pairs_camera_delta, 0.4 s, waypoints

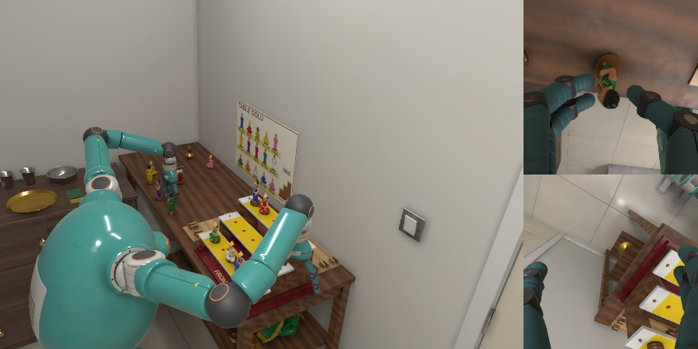R 84 292 1133, -4 89 46, -89 -24 38, 126, tips 0 -75 145, 12 75 146, -12 74 146. L -417 102 1886, -5 89 45, 64 38 -67, 32, tips 0 25 146, 12 -23 146, -12 -24 147. Base. Camera 1907, 5 -89 -45

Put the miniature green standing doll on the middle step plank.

R: position x=+0 y=+0 z=+0 thumb thumb_x=+0 thumb_y=-1 thumb_z=+0 index index_x=+0 index_y=+0 index_z=+0 middle middle_x=+0 middle_y=+0 middle_z=+0 | L: position x=-1 y=+9 z=+5 rotation rx=+0.0 ry=+0.4 rz=+0.2 grip=+1 thumb thumb_x=+0 thumb_y=+0 thumb_z=+0 index index_x=+0 index_y=+0 index_z=+0 middle middle_x=+0 middle_y=+0 middle_z=+0
